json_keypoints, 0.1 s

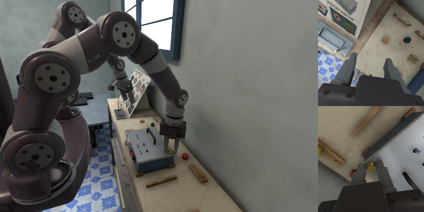R 451 -98 942, 0 2 -100, -85 53 1, 28. L 372 329 1007, 28 14 -95, 42 -91 -1, 60. Base. Camera 196 -556 1336, 36 85 -38, 93 -37 5
{"right": {"points": [451.1, -100.0, 1062.3, 471.1, -110.3, 942.0, 430.2, -85.0, 942.6]}, "left": {"points": [338.1, 313.0, 1121.4, 388.7, 293.1, 1007.2, 355.4, 365.6, 1007.7]}, "base": [0.0, 0.0, 0.000]}

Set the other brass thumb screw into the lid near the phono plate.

{"right": {"points": [451.0, -102.4, 1084.4, 473.4, -112.0, 964.5, 431.4, -88.4, 964.4]}, "left": {"points": [338.1, 312.9, 1121.4, 388.7, 293.1, 1007.2, 355.4, 365.5, 1007.8]}}
